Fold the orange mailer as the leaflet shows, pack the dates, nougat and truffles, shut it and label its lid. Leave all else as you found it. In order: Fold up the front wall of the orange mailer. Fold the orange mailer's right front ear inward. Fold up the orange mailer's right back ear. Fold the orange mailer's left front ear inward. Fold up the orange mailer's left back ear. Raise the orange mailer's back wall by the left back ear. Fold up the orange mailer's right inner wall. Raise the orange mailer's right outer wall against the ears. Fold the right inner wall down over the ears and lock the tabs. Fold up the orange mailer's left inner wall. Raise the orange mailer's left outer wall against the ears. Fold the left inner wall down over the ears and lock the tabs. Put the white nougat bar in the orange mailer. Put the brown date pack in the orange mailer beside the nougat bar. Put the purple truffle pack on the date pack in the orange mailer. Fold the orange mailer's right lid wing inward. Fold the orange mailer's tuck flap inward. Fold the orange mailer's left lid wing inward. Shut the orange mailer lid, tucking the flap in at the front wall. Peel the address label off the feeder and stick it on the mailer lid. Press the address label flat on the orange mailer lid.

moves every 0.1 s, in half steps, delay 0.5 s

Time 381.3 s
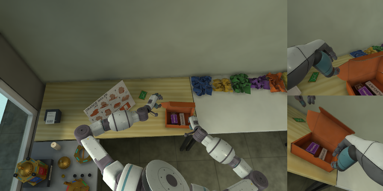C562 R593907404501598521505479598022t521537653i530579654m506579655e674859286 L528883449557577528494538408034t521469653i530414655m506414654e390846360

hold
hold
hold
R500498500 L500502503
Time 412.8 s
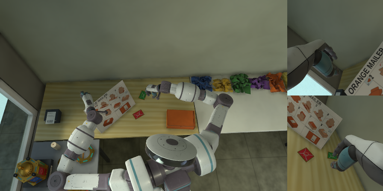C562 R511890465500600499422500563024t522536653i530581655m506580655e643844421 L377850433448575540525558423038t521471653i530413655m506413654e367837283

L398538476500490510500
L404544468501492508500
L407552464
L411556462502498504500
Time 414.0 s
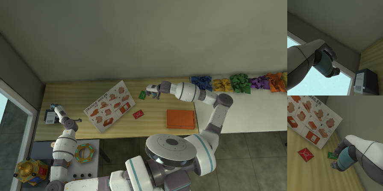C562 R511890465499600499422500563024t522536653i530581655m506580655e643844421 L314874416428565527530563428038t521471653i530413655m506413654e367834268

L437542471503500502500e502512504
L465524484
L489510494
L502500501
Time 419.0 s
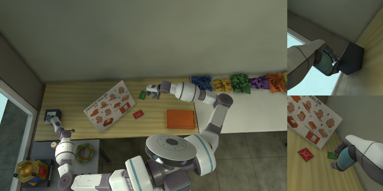C562 R511890465500600499422500563024t522536653i530581655m506580655e643844421 L289920417423556530522567430020t521463653i530424655m506421654e375861283

L504498495504500501500t500495500i500502499m500505500
L502498494503500502500t500500499m500505500
L501500496503500502500t500494498i499508497m500501499
Lt501484494i499516495m500503497
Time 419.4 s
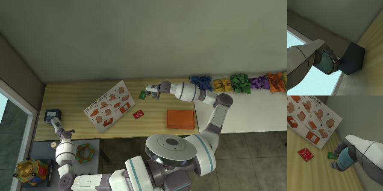C562 R511890465500600499422500563024t522536653i530581655m506580655e643844421 L290919416423555531522569431007t521457653i530431655m506428655e375861282

L501498498t503473490i499522492m501506496
L501500498t503472488i499524490m501507496
hold
hold
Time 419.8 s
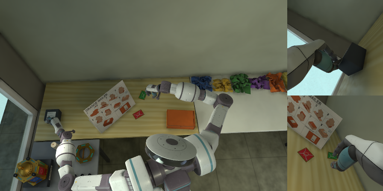C562 R511890465500600499422500563024t522536653i530581655m506580655e643844421 L290919416422553533521572433001t522454653i530432655m506434655e375861282

Lt505474489
L500498497
L498484499
L499468502e491476496
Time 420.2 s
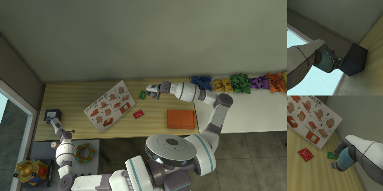C562 R511890465500600499422500563024t522536653i530581655m506580655e643844421 L290918416422553533521572434000t522450652i532435656m506434653e375862282

L499456504
L500454510
L500458510
L498456509
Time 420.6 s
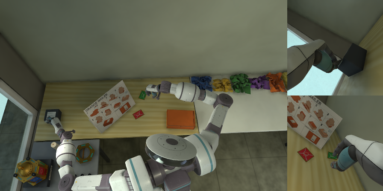C562 R511890465500600499422500563024t522536653i530581655m506580655e643844421 L290918416422553534520572434000t520450652i527435655m506434653e375861281

L500456507
L500456507
L498454506
L499454504
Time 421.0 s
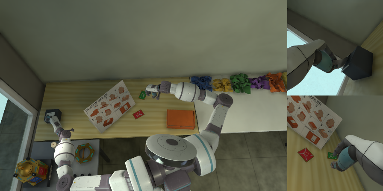C562 R511890465500600499422500563024t522536653i530581655m506580655e643844421 L290909417422553533521572434000t520450652i527436655m506434653e373856280

L501458506
L499460504e491476496
L500474503
hold
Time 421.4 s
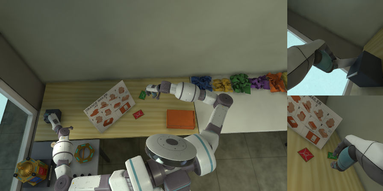C562 R511890465500600499422500563024t522536653i530581655m506580655e643844421 L290900419422553533521572434000t520450652i527436655m506434653e372852279

hold
hold
L516462505
L536424509
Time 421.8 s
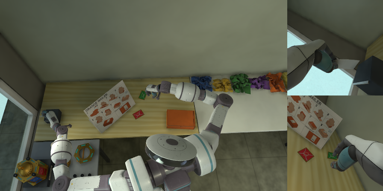C562 R511890465500600499422500563024t522536653i530581655m506580655e643844421 L290891420422553533520572434000t520450652i527436655m506434653e370848278

L544398511
L546404509
L543406509e491458488
L542406511e492460491
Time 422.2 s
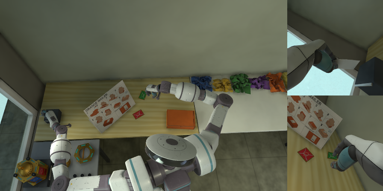C562 R511890465500600499422500563024t522536653i530581655m506580655e643844421 L290891420422553533521572434000t520450652i527436655m506434653e370847277

L542406511e493466492
L549412511e495474496
L559416514e496478502
L571426518500502500500
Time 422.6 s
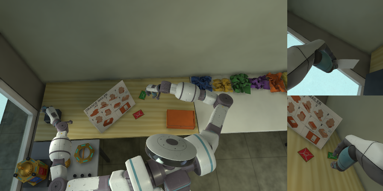C562 R512890465500600499422500563024t522536653i530581655m506580655e643844421 L299871422422553533520572434000t520450652i527436655m506434653e368839274

L582448524
L590464527500504503500
L596480529502504504500
L599488528502504504500e501516528
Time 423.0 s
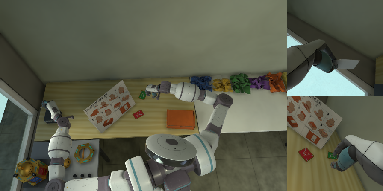C562 R511890465500600499422500563024t522536653i530581655m506580655e643844421 L309852424422553533520572434000t520450652i527436655m506434653e367833273

L600492530500504503500e501516536
L600490530500506503500
L603492529500506503500
L601490528500504503500
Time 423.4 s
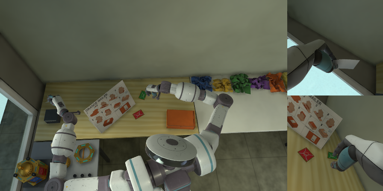C562 R511890465500600499422500563024t522536653i530581655m506580655e643844421 L327841429422552535518572433000t520450652i527436655m506434653e367834277

L599492528500504503500e509526552
L600494530500506503500t505475489i502522490m500508496e509524554
L600490530500506503500e511526558
L594494528499504504500e514530558
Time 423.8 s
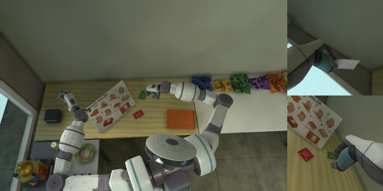C562 R511890465500600499422500563024t522536653i530581655m506580655e643844421 L348839435422550538514573433000t520450652i527436655m506434653e367838284

L560494517500502503500
L522498507
hold
hold
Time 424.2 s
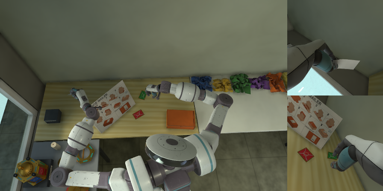C562 R511890465500600499422500563024t522536653i530581655m506580655e643844421 L369837441423548541510574433000t520450652i527436655m506434653e369844296

hold
hold
hold
B498497500
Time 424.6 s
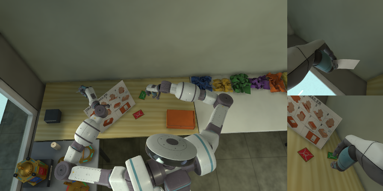C562 R511890465500600499422500563024t522536653i530581655m506580655e643844421 L379836444422547542508574433000t520450652i528436655m506434653e371847301

B496494500
B494491500
B492489500
B489485500
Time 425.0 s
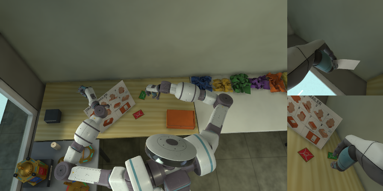C562 R511890465500600499422500563024t522536653i530581655m506580655e643844421 L379836444423547542508574433000t520450652i528436655m506434653e371847301

B488482501
B486480501
B484477501
B482475500
